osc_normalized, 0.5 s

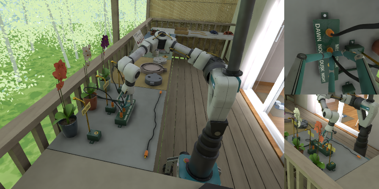R 590 -44 88, 22 -12 -97, 81 -52 25, 2, tips 0 -5 198, 8 4 200, -7 4 200. Base. Camera 318 805 757, 15 -83 -54, -98 -20 4

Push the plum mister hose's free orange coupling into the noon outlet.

[0.003, 0.000, 0.001, 0.000, 0.000, 0.000, 1.00, 0.000, 0.000, 0.000, 0.000, 0.000, 0.000, 0.000, 0.000, 0.000, 0.000, 0.000, 0.000]
